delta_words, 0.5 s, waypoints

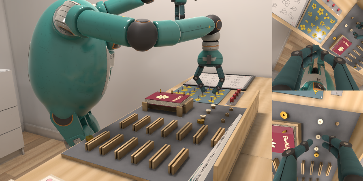R 264 270 976, 0 100 -1, 93 0 -36, 24, tips 0 -21 146, 12 20 147, -12 20 147. L 201 39 1248, 0 100 0, 1 0 -100, 0, tips 0 5 145, 12 -3 146, -12 -3 146. Base. Camera 375, -1 26 97, 100 5 0

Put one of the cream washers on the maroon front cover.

R near 1 close 1t500500500i500500500m500500500 L near 1t500499499i500501500m500501500 B530535497
